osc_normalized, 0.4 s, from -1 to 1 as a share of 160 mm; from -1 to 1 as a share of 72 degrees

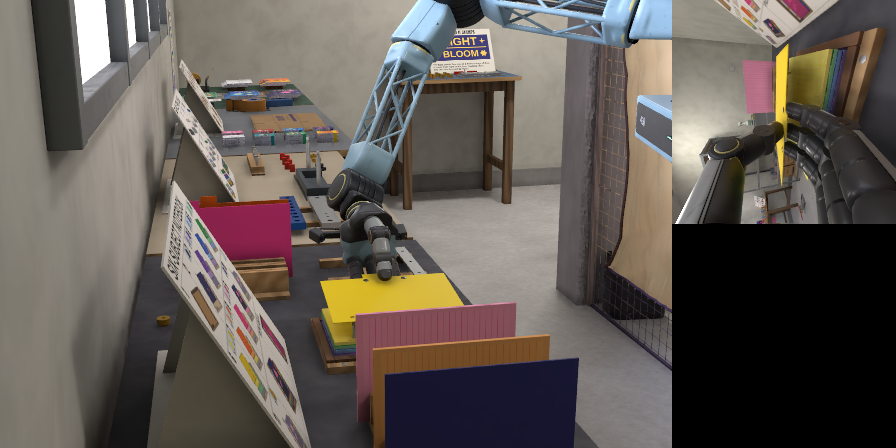R 634 261 84, -24 94 -25, 5 -25 -97, 0, tips 0 -11 175, 30 8 177, 0 8 178, -30 8 177. Camera 561 1594 526, 11 -96 -26, -99 -10 -2

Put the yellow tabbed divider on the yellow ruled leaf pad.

[-0.004, 0.005, -0.044, 0.000, 0.000, 0.000, 1.00, 0.000, 0.000, 0.000, 0.000, 0.000, 0.000, 0.000, 0.000, 0.000, 0.000, 0.000, 0.000]
